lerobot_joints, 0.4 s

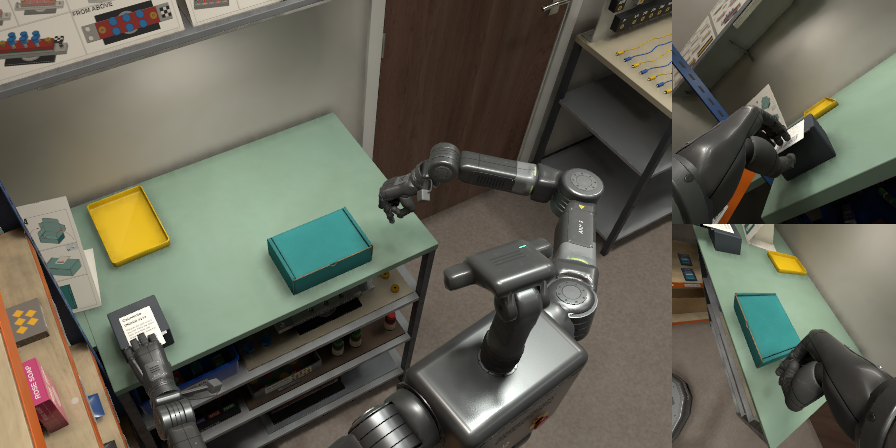R joints 82 56 -80 99 87 -59 11, 500 -203 1033, -13 8 -99, 82 57 -6, 0, tips 21 44 80, 17 47 124, 6 43 74, -10 40 66, -22 38 59. L joints 9 57 -18 86 41 1 16, 567 440 938, 70 -8 -71, -70 8 -71, 21, tips 15 -30 124, 21 -66 125, 4 -65 125, -13 -66 121, -27 -68 109. Torso joints 357. Base. Camera -277 552 2360, 50 -37 -78, -58 -81 2
{"right_j1.pos": 81.8, "right_j2.pos": 55.6, "right_j3.pos": -79.8, "right_j4.pos": 99.2, "right_j5.pos": 87.5, "right_j6.pos": -59.3, "right_j7.pos": 11.0, "right_grip.pos": 0, "right_thumb_x.pos": 20.9, "right_thumb_y.pos": 44.1, "right_thumb_z.pos": 80.4, "right_index_x.pos": 17.4, "right_index_y.pos": 46.7, "right_index_z.pos": 124.2, "right_middle_x.pos": 6.1, "right_middle_y.pos": 43.4, "right_middle_z.pos": 74.3, "right_ring_x.pos": -10.3, "right_ring_y.pos": 40.5, "right_ring_z.pos": 66.1, "right_little_x.pos": -22.1, "right_little_y.pos": 38.5, "right_little_z.pos": 59.4, "left_j1.pos": 9.5, "left_j2.pos": 56.8, "left_j3.pos": -18.3, "left_j4.pos": 85.6, "left_j5.pos": 41.4, "left_j6.pos": 0.8, "left_j7.pos": 16.1, "left_grip.pos": 22, "left_thumb_x.pos": 15.0, "left_thumb_y.pos": -29.6, "left_thumb_z.pos": 124.3, "left_index_x.pos": 20.7, "left_index_y.pos": -65.6, "left_index_z.pos": 125.3, "left_middle_x.pos": 3.9, "left_middle_y.pos": -65.4, "left_middle_z.pos": 125.4, "left_ring_x.pos": -12.6, "left_ring_y.pos": -66.0, "left_ring_z.pos": 121.3, "left_little_x.pos": -27.5, "left_little_y.pos": -68.4, "left_little_z.pos": 109.0, "t1.pos": 357.2, "forward.pos": 0.0, "left.pos": 0.0, "turn_left.pos": 0.0}

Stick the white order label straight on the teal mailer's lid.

{"right_j1.pos": 81.8, "right_j2.pos": 55.6, "right_j3.pos": -79.8, "right_j4.pos": 99.2, "right_j5.pos": 87.5, "right_j6.pos": -59.3, "right_j7.pos": 10.9, "right_grip.pos": 0, "right_thumb_x.pos": 20.8, "right_thumb_y.pos": 44.2, "right_thumb_z.pos": 80.4, "right_index_x.pos": 17.7, "right_index_y.pos": 47.5, "right_index_z.pos": 124.4, "right_middle_x.pos": 5.9, "right_middle_y.pos": 43.2, "right_middle_z.pos": 74.4, "right_ring_x.pos": -10.0, "right_ring_y.pos": 40.1, "right_ring_z.pos": 66.4, "right_little_x.pos": -21.5, "right_little_y.pos": 38.5, "right_little_z.pos": 59.4, "left_j1.pos": 13.2, "left_j2.pos": 56.2, "left_j3.pos": -21.5, "left_j4.pos": 83.3, "left_j5.pos": 41.4, "left_j6.pos": 0.9, "left_j7.pos": 16.3, "left_grip.pos": 22, "left_thumb_x.pos": 15.0, "left_thumb_y.pos": -28.7, "left_thumb_z.pos": 124.5, "left_index_x.pos": 20.7, "left_index_y.pos": -64.5, "left_index_z.pos": 125.3, "left_middle_x.pos": 3.9, "left_middle_y.pos": -63.9, "left_middle_z.pos": 125.4, "left_ring_x.pos": -12.6, "left_ring_y.pos": -65.0, "left_ring_z.pos": 121.3, "left_little_x.pos": -27.5, "left_little_y.pos": -66.5, "left_little_z.pos": 109.0, "t1.pos": 357.2, "forward.pos": -0.1, "left.pos": 0.0, "turn_left.pos": 0.0}
